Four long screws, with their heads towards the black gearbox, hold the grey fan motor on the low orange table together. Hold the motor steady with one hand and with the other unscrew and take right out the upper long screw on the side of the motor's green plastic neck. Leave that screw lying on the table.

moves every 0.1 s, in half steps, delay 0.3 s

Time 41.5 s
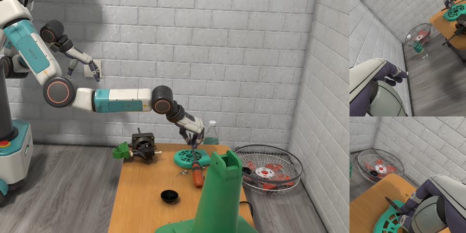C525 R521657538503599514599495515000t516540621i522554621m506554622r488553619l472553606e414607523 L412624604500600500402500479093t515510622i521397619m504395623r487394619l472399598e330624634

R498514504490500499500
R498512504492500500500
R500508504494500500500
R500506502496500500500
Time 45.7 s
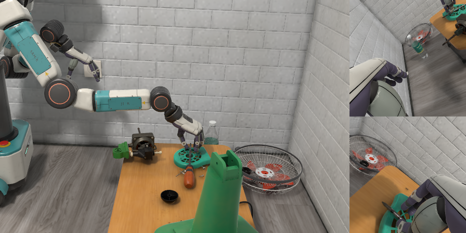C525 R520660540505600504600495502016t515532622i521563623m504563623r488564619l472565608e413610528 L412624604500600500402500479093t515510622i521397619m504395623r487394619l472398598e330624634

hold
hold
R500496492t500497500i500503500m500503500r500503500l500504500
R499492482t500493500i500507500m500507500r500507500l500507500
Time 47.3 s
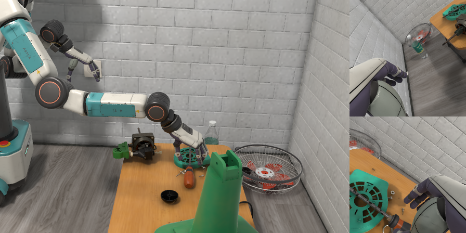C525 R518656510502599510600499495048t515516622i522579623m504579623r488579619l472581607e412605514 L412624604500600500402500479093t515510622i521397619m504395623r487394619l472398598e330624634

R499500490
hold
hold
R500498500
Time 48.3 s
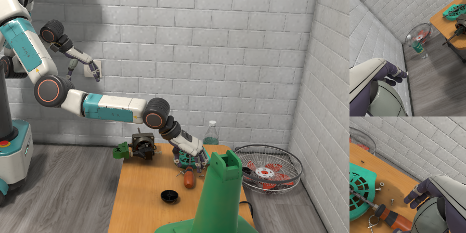C525 R517657502501599512600500493048t515516622i522579623m504579623r488579619l472581607e413602511 L412624604500600500402500479093t515510622i521397619m504395623r487394619l472399598e330624634

R498526498494498500500
R498522500
R498516500
R500510500
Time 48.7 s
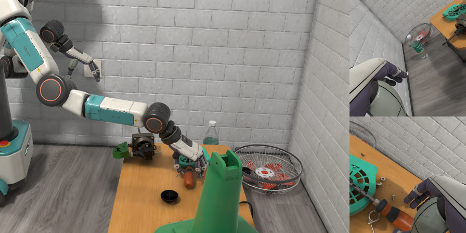C525 R518662501500600508600500494048t515516622i522579623m504579623r488579619l472581607e414602512 L412624604500600500402500479093t515510622i521397619m504395623r487394619l472399598e330624634

R500506500
hold
hold
Rt500502500i499498500m500498500r500498500l500498500
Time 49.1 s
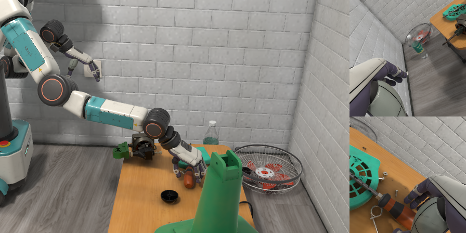C525 R517666501500600507600500494048t515516622i522579623m504579623r488579619l472581607e415602513 L412624604500600500402500479093t515510622i521397619m504395623r487394619l472399598e330624634

Rt500505500i499495500m500495500r500495500l500495501
Rm500495500l500497501
Rt500504500i500495500m500495500r500495500l500497501
Rt500504500m500495500r500495500l500495500
Ri500497500m500495500r500495500
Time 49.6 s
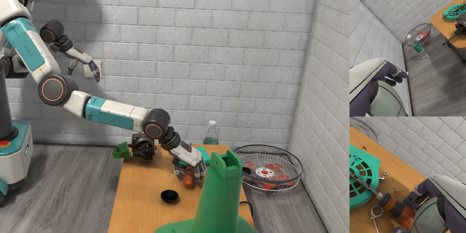C525 R517666501500600507600500494042t515519622i521576623m504576623r488576619l472578607e415602513 L412624604500600500402500479093t515510622i521397619m504395623r487394619l472399598e330624634

Rt500504500i500497500m500495500r500495500l500495500
Rt500504500m500495500r500495500l500494500
Rt500499500i500497501m500500499r500495500l500493500
Rm500501499r500495500l500494500
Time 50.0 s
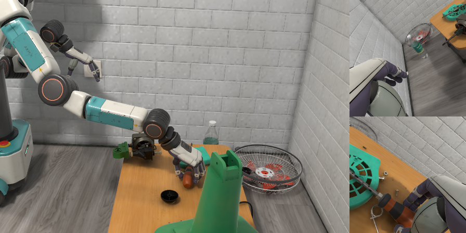C525 R517666501500600507600500494033t515523622i521571623m504570623r488569619l472572607e415602513 L412624604500600500402500479093t515510622i521397619m504395623r487394619l472399598e330624634

Ri500495500r499500500l500495500
Ri500493499r500501500
Ri500493499l501496500
Rt501520495i500488498m500496499r500497499l501501500
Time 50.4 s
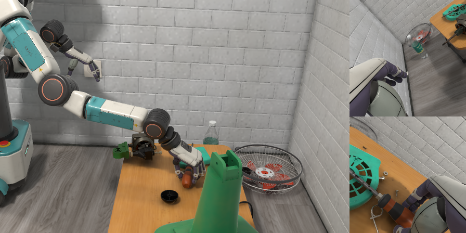C525 R517666501500600507600500494033t515521622i521569624m504570622r488565620l472565608e415602513 L412624604500600500402500479093t515510622i521397619m504395623r487394619l472399598e330624634

Rt504538485i499481494m500491497r500494498
Rt506548475i499473491m501488496r500493498l500502500
Rt506545476i499471490
Rt506544476i500469489m501488496l500499500
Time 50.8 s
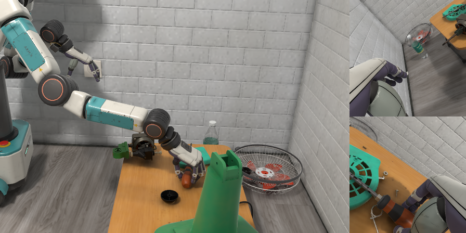C525 R517666501500600507600500494030t515522622i521566623m504568622r487566619l473562608e415602513 L412624604500600500402500479093t515510622i521397619m504395623r487394619l472398598e330624634

Rt506543477i499468489
hold
Rl500499500
L502500498t500498500i500501501m500502500r500502500l500501501
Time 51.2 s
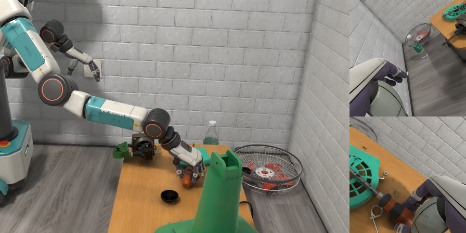C525 R517666501500600507600500494027t516525622i520567623m504567622r487565619l473563608e415602513 L412624604500600500402500479093t515510622i521397619m504395623r487394619l472399598e330624634

R500494500t504545476m500490496 L508500492498500500500t500497500i500501500m500501500r500505500l500503502
R500488500 L519502483494500500500t500488502i500506502m500503501r500504500e528506503
R500474500 L538508466490500499500t500499500i500501500m500501500r500501500l500501500e554510509
R500462500 L557512453486500499500t500497500i500502500m500501500r500501500l500501500e575510512
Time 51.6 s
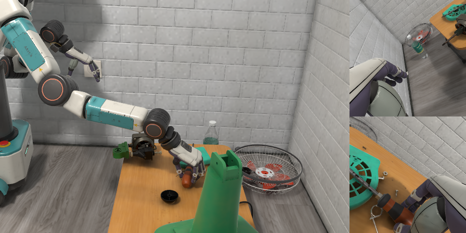C525 R517666501500600507600500494026t517524622i522565623m505566622r487564619l473562608e415602513 L412624604500600500402500479093t515509622i521397619m504396623r487396620l472399599e330624633

R500456500 L567514444482498499500t500485501i500507502m500505501e591508519
R500454500 L569516440482498497500t500502499i499500500m500501500r500501500e597502523
R494458496500498500500 L571516438482498497500t500499500i500498500m500501500l500499500e595496523
R484462491500496500500 L571514440480500499500t500510498i500497499m500499499l501501501e595488523
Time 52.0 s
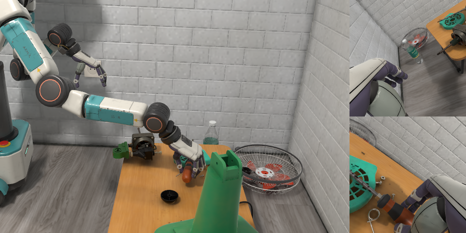C525 R517660501500600507600500494026t516524622i522565623m505566622r487564619l473562608e414603512 L422627595500600491402498479089t515503623i521400620m504398623r488399620l472402600e341625635

R469474484498490500500 L571514440480500499500t500505499e589484519
R457484478498486500500 L571516440480498497500l500499500e580482508
R447492475498484500500 L571516438480498497500l500499499e578476506
R443492473498482500500 L571514438480500499500e584468510
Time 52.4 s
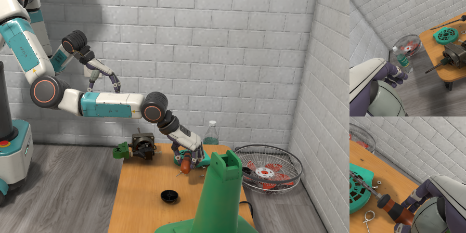C525 R515652500501600506600500496026t516524622i522565623m505566622r487564619l473562608e411603509 L438630581501598478402497479088t515503622i521401620m504399623r488400620l472402600e362625639

R443492471498482500500 L571514438480500499500e586462509
R443494471498482500500 L571516438482498497500l500501501e582460504
R441494471498482500500 L567518440482498497500e578456500
R441492471498482500500 L561520443484500499500e570452494
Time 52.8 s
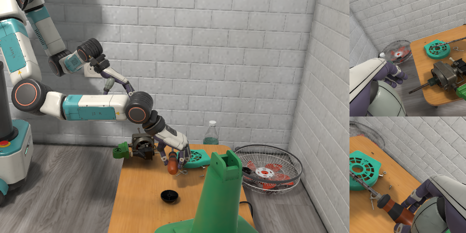C525 R503650494500600503600499509026t516524622i522565623m505566622r487564619l473562608e400604501 L454634567502594465403494478090t515505622i521401620m504399623r488400620l472402600e381619641

R445492473498482502500 L551524449490500499500l500499500e559454485
R449494475498484502500 L539528452494500498500e549458479
R463496482500488500500 L530530456e538464472
R479496489500494500500 L526528463e528468469
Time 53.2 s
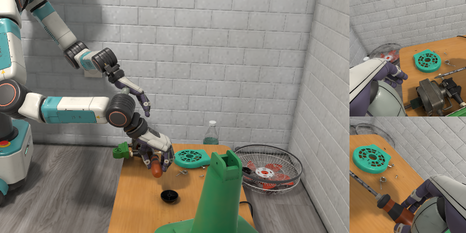C525 R491649487500600501597499523026t516524622i522565623m505566622r487564619l473562608e389602493 L469638554503589455403493478090t515505622i521401620m504399623r488400620l472403601e398609641

R490498493 L517520473e519476475
R496498498 L511512485e513484485
L504506492e506494492
Le502498498
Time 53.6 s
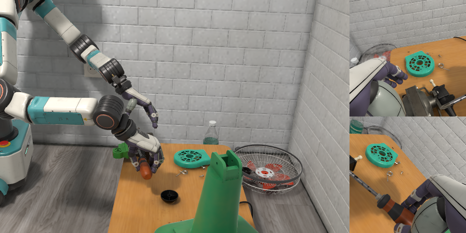C525 R484648484500600500595500530026t516524622i522565623m505566622r487564619l473562608e382601489 L476645545504588453403493478090t515505622i521401620m504399623r488400620l472402600e407601635

hold
Rr501494498
hold
R500502502 L500502500
R500504502 L500506500e506494502
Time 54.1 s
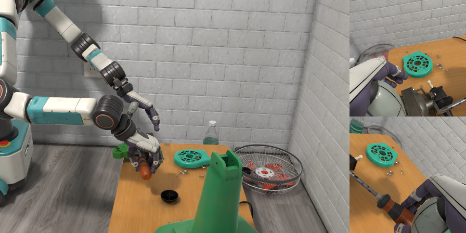C525 R483648483500600500595500530026t516524622i522565623m505566622r487564619l473562608e382601489 L477646543504588453403493478090t515505622i521401620m504399623r488400620l472402600e409598633

R500510502502500500500 L500514500e510490503
R500514502502502500500 L500520500e506492498
R500516504502502500500 L500524498e504494496
R500514504502502500500 L502524498e504496494
R498512502 L502524498e502496494
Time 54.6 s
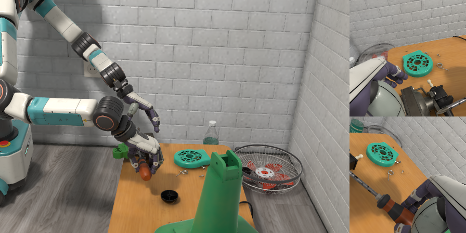C525 R483650484500600501595500530026t516524622i523565623m505566622r488564619l473562608e382601489 L477648543504588453403493478090t515505622i521401620m504399623r488400620l472402600e410597633

R498506502 L500520498e502496494
L500514500e500496494
L500508500
L500502498
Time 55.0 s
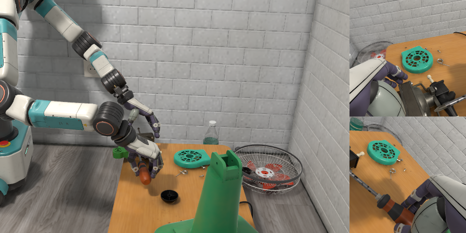C525 R483654484499600502596500528026t516524622i523565623m505566622r488564619l473562608e382603491 L477654543504588453403493478090t515505622i521401620m504399623r488400620l472402600e411596632

hold
R500498500
hold
hold
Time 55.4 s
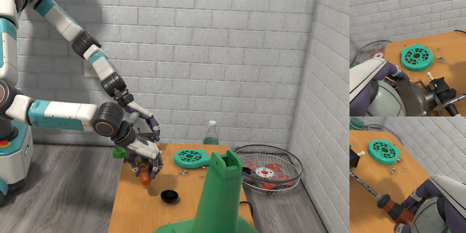C525 R483654485499600502596500528026t516524622i523565623m505566622r488564619l473562608e382603491 L477656543504588453403493478090t515505622i521401620m504399623r488400620l472402600e411596630

hold
L500498502
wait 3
Lt500496500i500499500m500504500r500503500l500502501
Lt500495500i500500501m500505500r500505500l500504502
Lt500495500m500505500
Lt500495500i500503501m500505500r500504500l500503501
